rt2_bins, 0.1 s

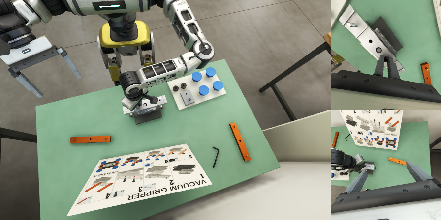R 429 -155 348, 52 24 -82, 42 -91 0, 110. L 430 52 108, 0 0 -100, 74 -68 0, 12. Base. Camera 690 119 762, -32 8 -94, 13 99 4

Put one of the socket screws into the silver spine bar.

0 128 128 128 128 128 128 0 128 128 128 128 128 108 255 128 128 128
